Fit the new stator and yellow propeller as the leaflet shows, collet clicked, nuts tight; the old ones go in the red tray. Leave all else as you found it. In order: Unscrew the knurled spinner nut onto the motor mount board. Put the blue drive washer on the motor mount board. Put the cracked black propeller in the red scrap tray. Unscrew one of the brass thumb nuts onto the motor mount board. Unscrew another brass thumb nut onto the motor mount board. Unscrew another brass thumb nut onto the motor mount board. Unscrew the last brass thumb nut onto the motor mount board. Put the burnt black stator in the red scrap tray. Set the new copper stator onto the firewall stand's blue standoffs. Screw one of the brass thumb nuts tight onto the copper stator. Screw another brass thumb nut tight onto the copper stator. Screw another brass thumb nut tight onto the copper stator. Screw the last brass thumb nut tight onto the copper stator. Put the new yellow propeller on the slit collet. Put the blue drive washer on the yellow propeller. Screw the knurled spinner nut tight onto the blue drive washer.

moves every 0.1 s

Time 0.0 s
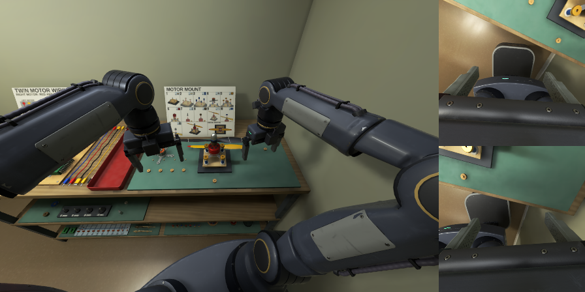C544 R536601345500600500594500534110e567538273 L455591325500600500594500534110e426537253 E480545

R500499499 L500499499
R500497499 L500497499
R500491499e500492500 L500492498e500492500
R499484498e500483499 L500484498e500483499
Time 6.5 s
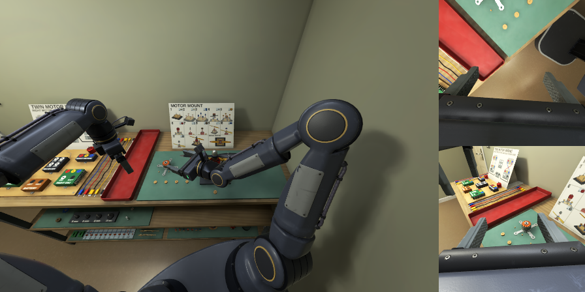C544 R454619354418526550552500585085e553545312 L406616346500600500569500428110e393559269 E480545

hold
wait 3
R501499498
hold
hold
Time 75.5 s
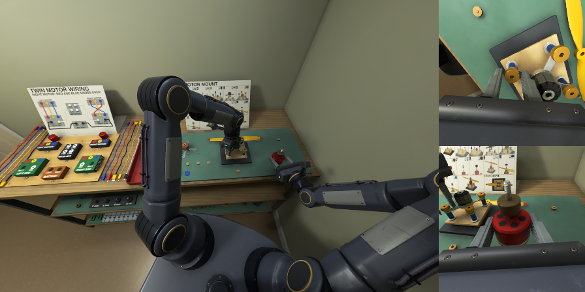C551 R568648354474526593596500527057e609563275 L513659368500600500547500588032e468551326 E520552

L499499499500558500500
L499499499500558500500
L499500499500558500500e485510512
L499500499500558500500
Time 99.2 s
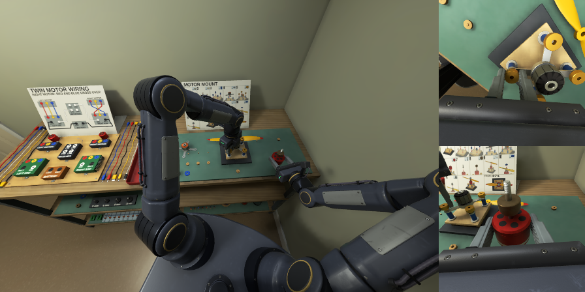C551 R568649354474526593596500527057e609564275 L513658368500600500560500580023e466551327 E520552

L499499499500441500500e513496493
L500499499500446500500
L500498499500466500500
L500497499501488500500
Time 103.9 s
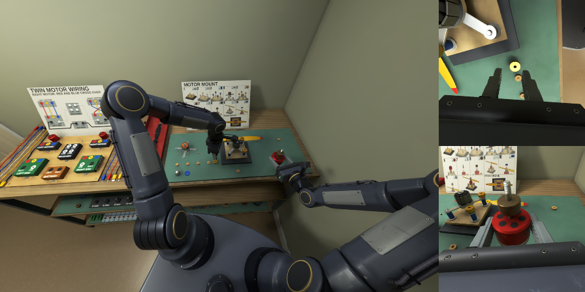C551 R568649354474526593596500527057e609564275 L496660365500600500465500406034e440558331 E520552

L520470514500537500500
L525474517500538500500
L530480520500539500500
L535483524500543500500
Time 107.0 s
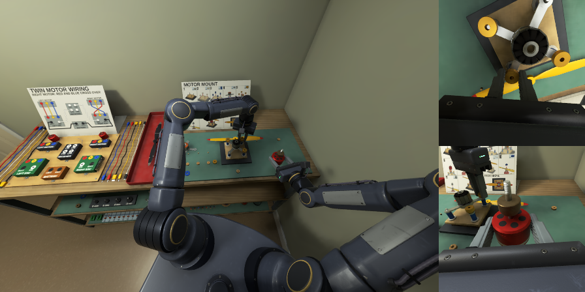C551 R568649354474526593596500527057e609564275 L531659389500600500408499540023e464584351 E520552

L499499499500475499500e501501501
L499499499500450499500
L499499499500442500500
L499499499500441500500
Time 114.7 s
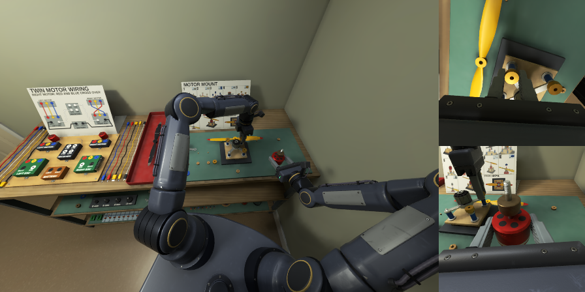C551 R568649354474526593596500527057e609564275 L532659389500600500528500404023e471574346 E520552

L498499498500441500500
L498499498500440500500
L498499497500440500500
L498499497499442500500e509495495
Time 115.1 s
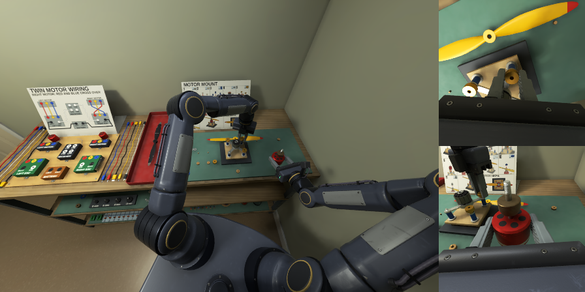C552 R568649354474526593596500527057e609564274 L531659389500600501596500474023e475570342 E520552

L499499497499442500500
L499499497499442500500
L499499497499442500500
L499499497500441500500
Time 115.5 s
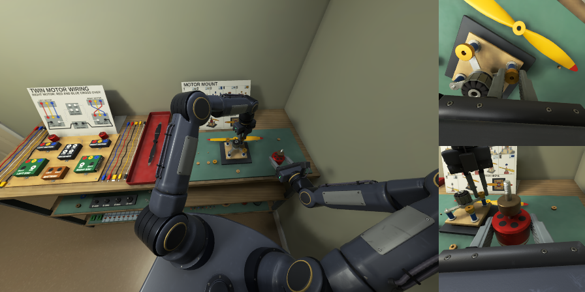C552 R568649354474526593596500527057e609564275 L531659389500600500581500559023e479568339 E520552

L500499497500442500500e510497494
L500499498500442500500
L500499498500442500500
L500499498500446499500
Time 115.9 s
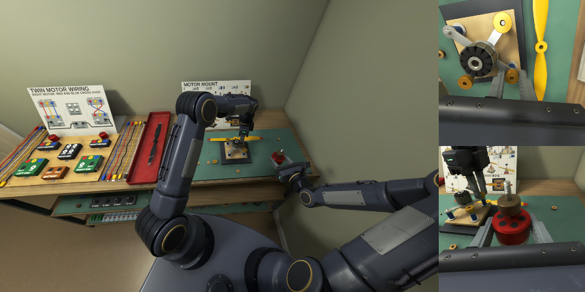C551 R568648354474526593596500527057e609563275 L531659389500600500517500599023e484565336 E520552

L500499498500465499500
hold
L500499499500499500500
hold
hold
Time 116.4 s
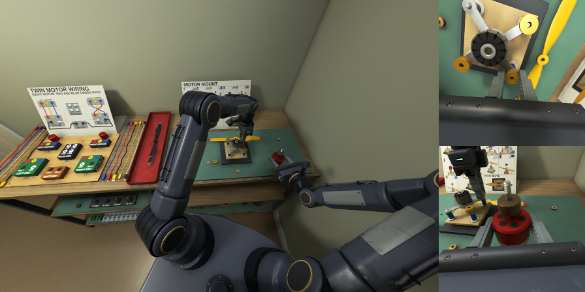C551 R568649354474526593596500527057e609563275 L531659389500600500475500597023e486565335 E520552

L500499499500500500510
L500499499500500500509
hold
hold
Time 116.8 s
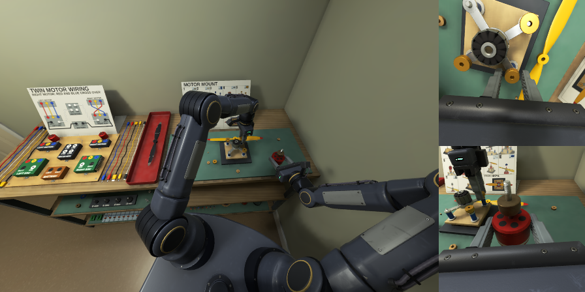C551 R568649354474526593596500527057e609564275 L531659389500600500475500597032e486565335 E520552

L499499499500504500500
L499499499500525500500
L499499499500547500500
L498500500500556500500
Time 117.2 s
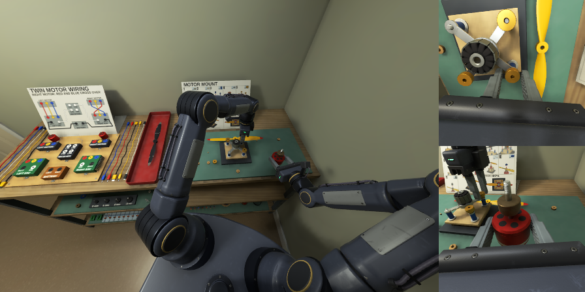C551 R568649354474526593596500527057e609564275 L532659389500600500522500597032e484565336 E520552

L498500499500559500500e486507511
L499499499500559500500
L499499499500558500500
L499499499500558500500
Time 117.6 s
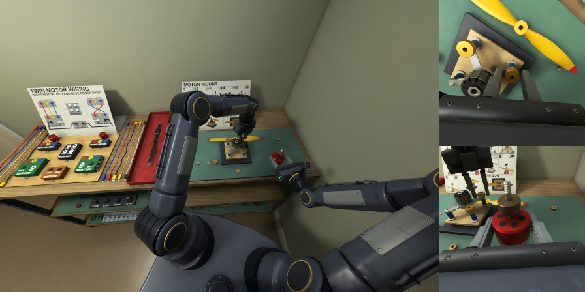C551 R568649354474526593596500527057e609564275 L531659389500600500590500543032e479568340 E520552

L499499499500559500500
L499500499500558500500
L499500499500558500500e490511509
L500499499500558500500
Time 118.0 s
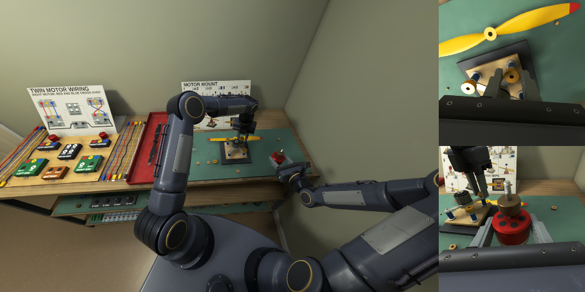C551 R568649354474526593596500527057e609564275 L531659389500600500594500467032e474571343 E520552

L499499500500559500500
L499499499500558500500
L499499499500558500500
L499500499500558500500e493511508
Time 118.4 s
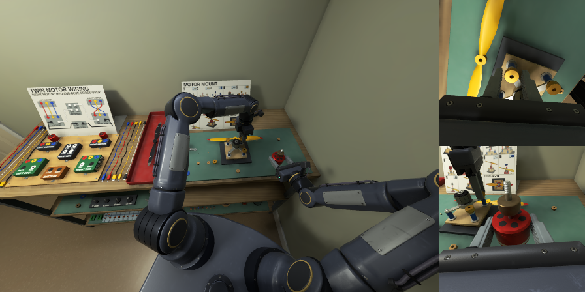C551 R568648354474526593596500527057e609563275 L531658389500600500521500402032e471574346 E520552

L500500499500558500500
L499500499500558500500
L499499499501558500500
L500499499501559500500e494511506
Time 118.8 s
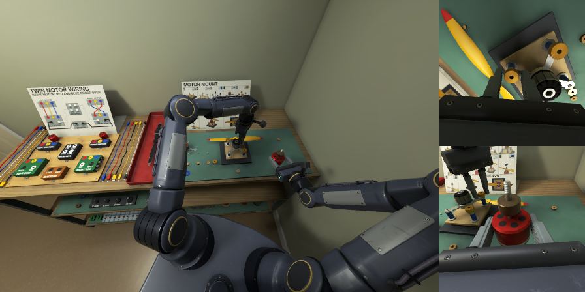C551 R568649354474526593596500527057e609564275 L531659389500600500438500422032e468578348 E520552

L499499499500558500500
L499499499500559500500
L499499499500559500500
L500500499500559500500e496512505
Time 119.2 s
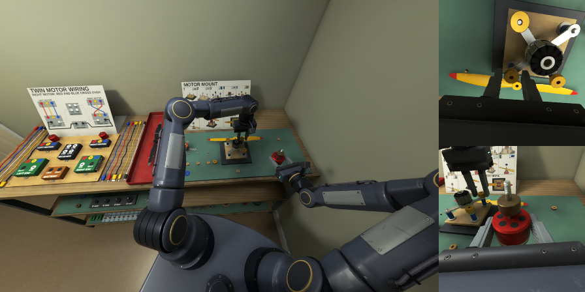C551 R568649354474526593596500527057e609564275 L531659389500600500400500500032e465582350 E520552

L500500499500555500469
L499499499500534500500
hold
hold
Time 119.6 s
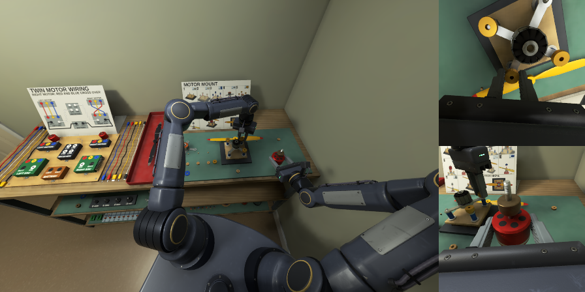C551 R568649354474526593596500527057e609564275 L531659389500600500409500540023e464585351 E520552

hold
hold
L499499499500496500500
L499499499500475500500
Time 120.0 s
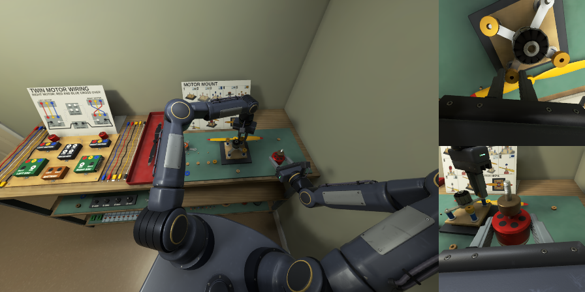C551 R568649354474526593596500527057e609564275 L531659389500600500405500533023e464584351 E520552

L499499499500453500500
L499499499500444500500e504495498
L499499499500442500500
L499499499500442500500
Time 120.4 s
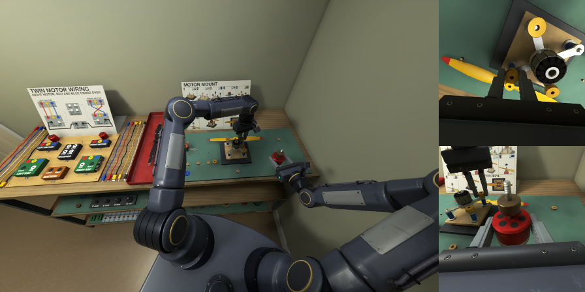C551 R568649354474526593596500527057e609564275 L532659389500600500413500452023e466581350 E520552

L499499499500441500500
L499499499500440500500
L499499499500442500500e506494496
L498499499500442500500
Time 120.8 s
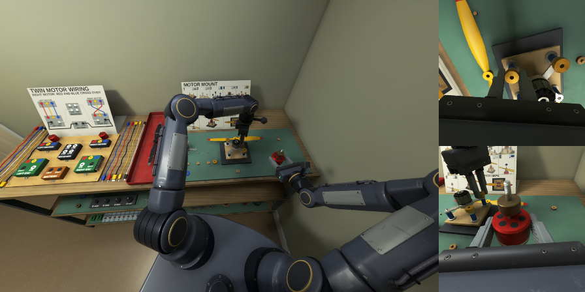C551 R568649354474526593596500527057e609564275 L532659389500600500485500401023e468577348 E520552

L498499499500442500500
L498499498500442500500
L498499498500441500500e508494495
L498499498500441500500
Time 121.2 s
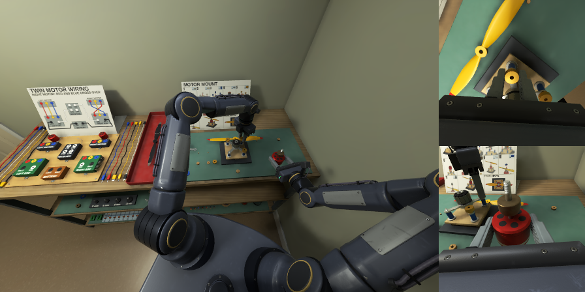C552 R568648354474526593596500527057e609563274 L531658389500600500568500426023e471573345 E520552

L498499498500442500500
L499499498500442500500
L499499498499440500500
L499499498499441500500e509496496
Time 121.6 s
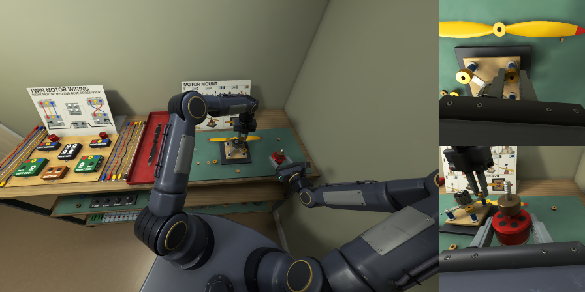C551 R568648354474526593596500527057e609563274 L531658389500600500600500507023e476570342 E520552

L499499498500442500500
L499499498500442500500
L499499498500441500500
L499499498500440500500
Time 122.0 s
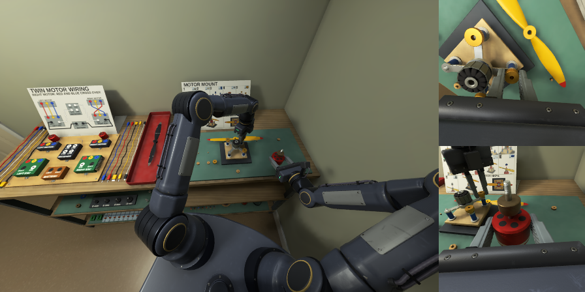C551 R568649354474526593596500527057e609564275 L531659389500600500558500582023e480567339 E520552

L500499498500441500500
L500499498500441500500e511498494
L500499498500445500500
L500499498500466500500
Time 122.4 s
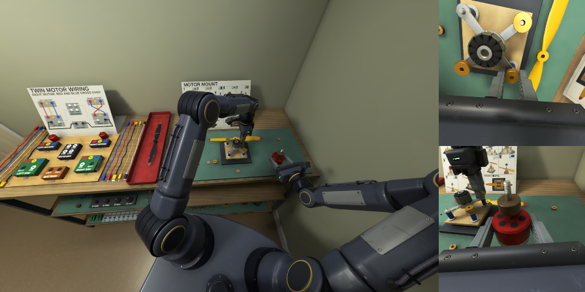C551 R568649354474526593596500527057e609564275 L531659389500600500479500598023e485565335 E520552

L500499499500488500500
hold
hold
L500499499500501500510
L500499499500501499509
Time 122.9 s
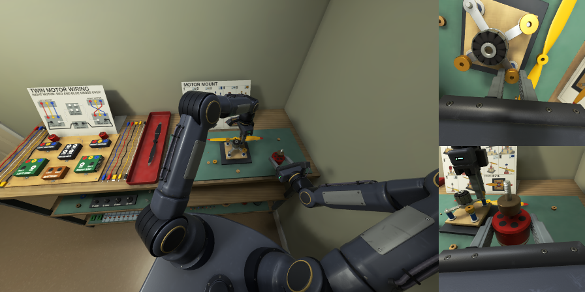C551 R568649354474526593596500527057e609564275 L531659389500600500475500597023e486565335 E520552

hold
L500499499500500500500
hold
L498500499
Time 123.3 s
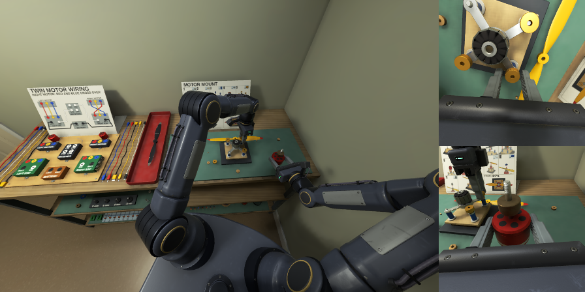C551 R568649354474526593596500527057e609564275 L532658389500600500475500597032e486565335 E520552

L498500499500504500500
L499499499500525500500
L499499499500547500500
L499499499500557500500
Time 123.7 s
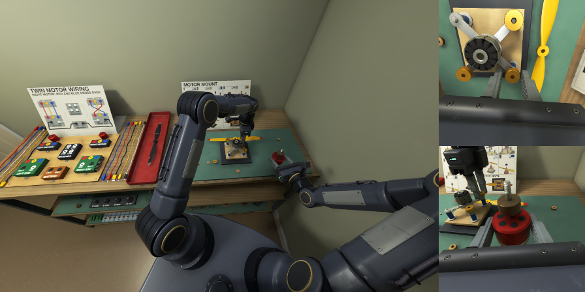C551 R568649354474526593596500527057e609564275 L531659389500600500511500599032e484566336 E520552

L499499499500559500500
L499499499500559500500
L499499499500559500500e487509511
L499500499500558500500
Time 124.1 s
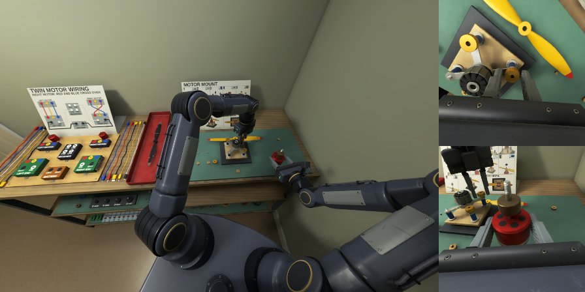C551 R568649354474526593596500527057e609564275 L531658389500600500585500553032e478568340 E520552

L499500500500559500500
L499499499500560500500
L499499499500559500500
L499500499500558500500
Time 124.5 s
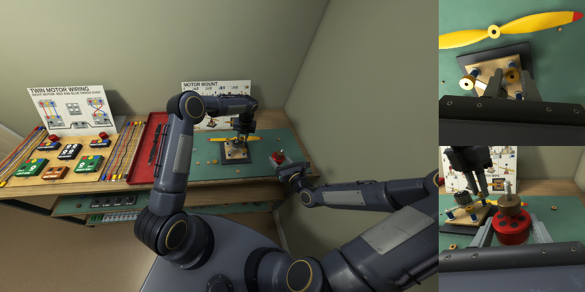C551 R568649354474526593596500527057e609564275 L531659389500600500595500467032e474571343 E520552

L500500499500559500500
L499499499500558500500e492512509
L500499499500560500500
L499499499500558500500
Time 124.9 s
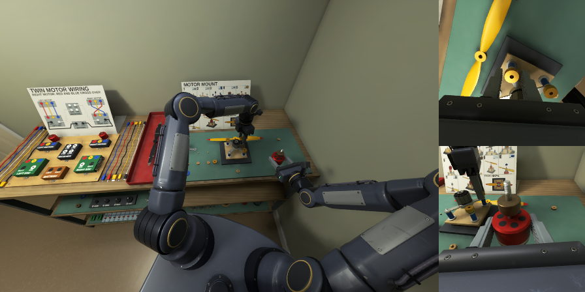C551 R568649354474526593596500527057e609564275 L531658389500600500533500406032e470575346 E520552

L499499499500559500500
L499499499500559500500
L499500499501558500500e494512507
L500500499501559500500
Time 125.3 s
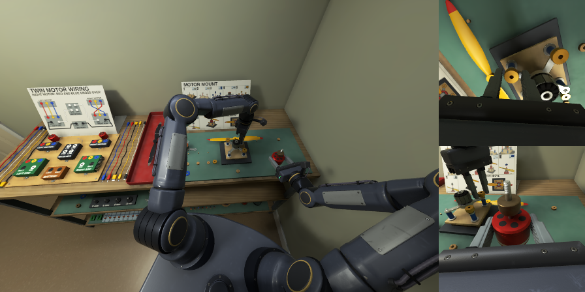C551 R568649354474526593596500527057e609563275 L531658389500600500447500415032e467578348 E520552

L499500499500559500500
L499499499500559500500
L499499499500558500500
L500499499500559500500e496513506
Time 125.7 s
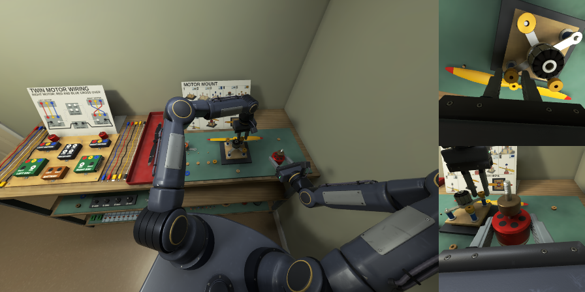C551 R568648354474526593596500527057e609563275 L531658389500600500401500489032e465582350 E520552

L500499499500555500469
L499500499500534500500
L499499499501511500500
hold
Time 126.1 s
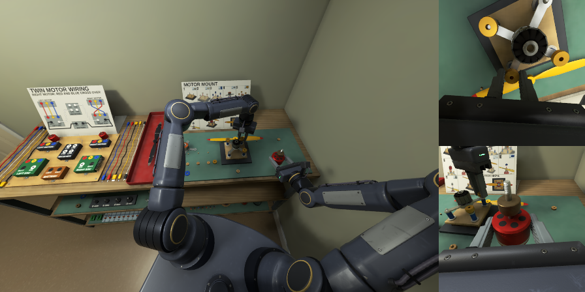C551 R568649354474526593596500527057e609564275 L531659389500600500409500540023e464585352 E520552

L499499499500496500500
L499499499500475500500
L499499499500453500500
L499499499500442500500
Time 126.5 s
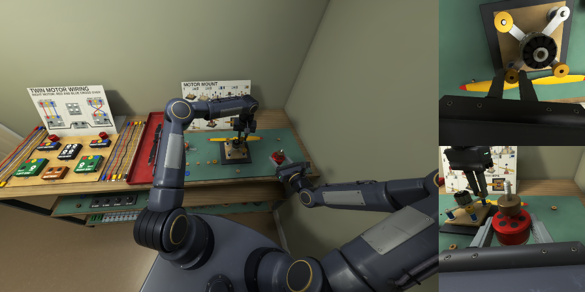C551 R568649354474526593596500527057e609564275 L531659389500600500400500504023e465583351 E520552

L499499499500442500500e505494497
L499499499500442500500
L499499499500442500500
L499499499500441500500
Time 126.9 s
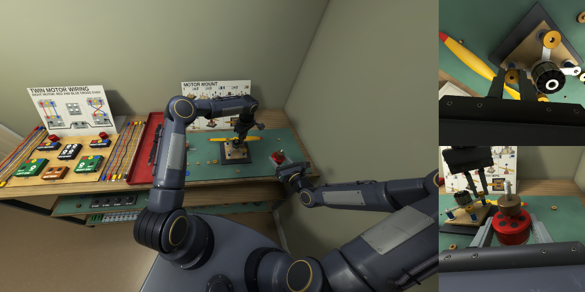C551 R568649354474526593596500527057e609564275 L532659389500600500434500425023e467579349 E520552

L499499499500441500500e505494496
L498499499500442500500
L498499499500440500500
L498499498500441500500
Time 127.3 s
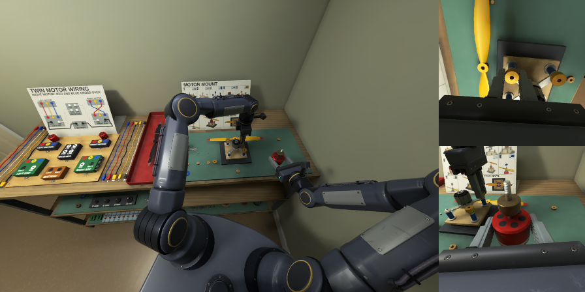C552 R568649354474526593596500527057e609564275 L532658389500600500507500400023e470575346 E520552

L498499498500442500500
L498499498500442500500e508494495
L498499498500441501500
L499499498500441500500
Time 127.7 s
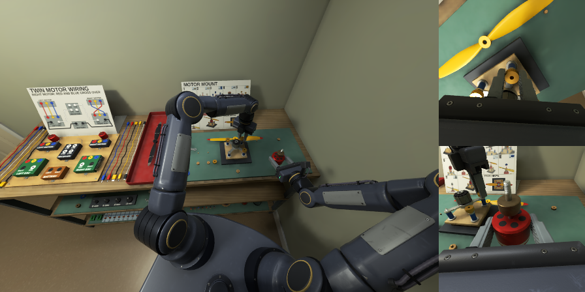C552 R568648354474526593596500527057e609563274 L531658389500600500588500452023e473572344 E520552

L499499498500441500500
L499499498499442500500
L499499498499442500500e509496495
L499499498500442500500
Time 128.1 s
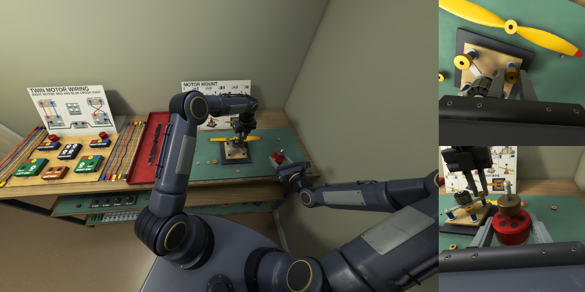C551 R568648354474526593596500527057e609563275 L531658389500600500596500529023e478568341 E520552

L499499498500441500500
L499499498500441500500
L500499498500442500500
L500499498500442500500e510498495
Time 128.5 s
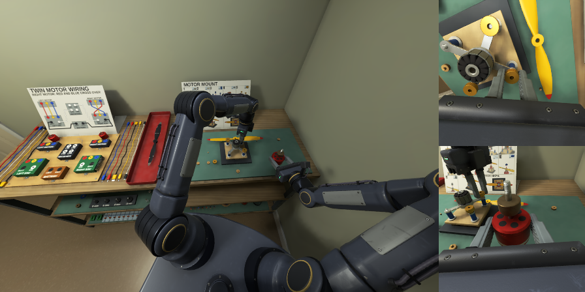C551 R568649354474526593596500527057e609564275 L531658389500600500527500596023e483566337 E520552

L500499498500445500500
L500499498500465500500
L500499499500488500500
hold
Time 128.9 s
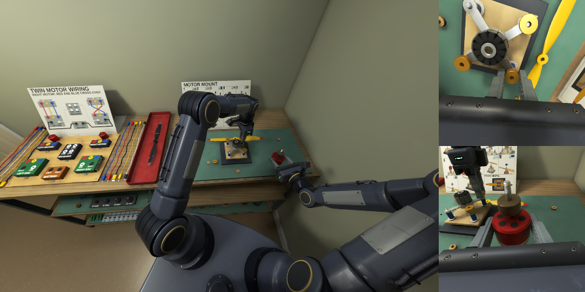C551 R568649354474526593596500527057e609564275 L531658389499600500475500597023e485565335 E520552

hold
L500499499500500499510
L500499499500500499508
hold
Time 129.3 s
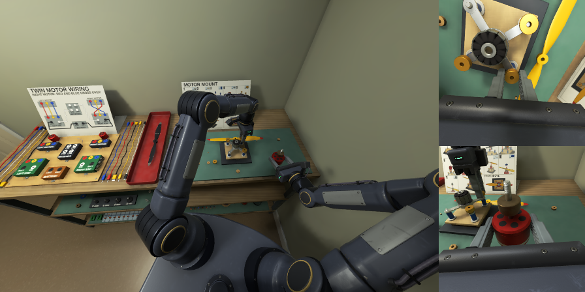C551 R568649354474526593596500527057e609564275 L531658389500600500474500597023e485565335 E520552

hold
hold
hold
L498499499500514500500
L499499499500537500500
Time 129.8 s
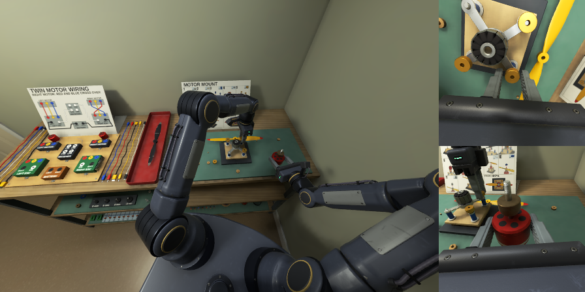C551 R568649354474526593596500527057e609564275 L532658389500600500478500597031e485565336 E520552

L499500499500553500500
L499500499500558500500
L499499499500559500500
L499499499500558500500
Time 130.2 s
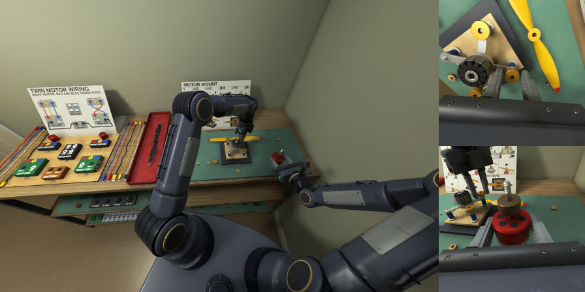C551 R568649354474526593596500527057e609564275 L531658389500600500563500578031e480567339 E520552

L499499499500558500500e488509509
L499499499500560500500
L499500499500558500500
L499500499500558500500
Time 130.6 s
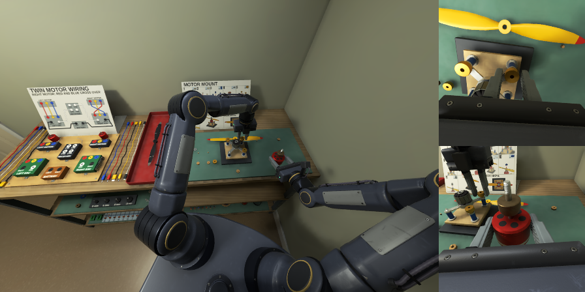C551 R568648354474526593596500527057e609563275 L532658389500600500600500500031e476570342 E520552

L499500499500559500500
L499499499500558500500
L499499499500559500500e491511508
L499499499501559500500
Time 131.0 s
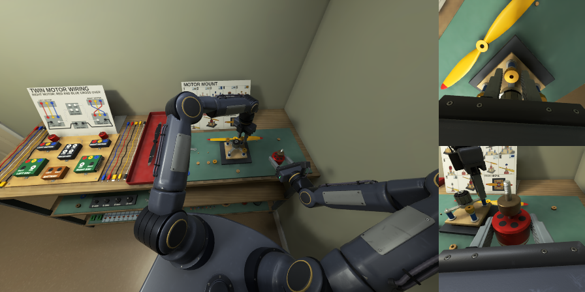C551 R568648354474526593596500527057e609563275 L531658389500600500562500421031e472573345 E520552

L499499500500558500500
L500499499500559500500
L500500499500560500500
L499500499500558500500e493512507
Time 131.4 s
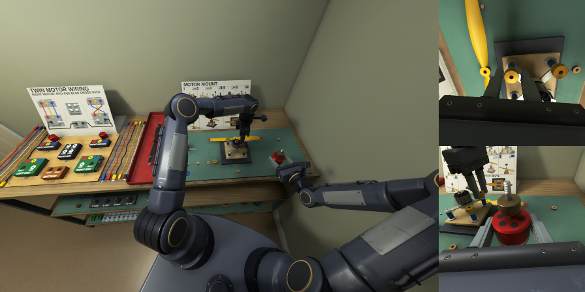C551 R568648354474526593596500527057e609563274 L532658389500600500478500402031e469577347 E520552

L499499499500559500500
L499499499500559500500
L500499499500558500500
L499499499500558500500
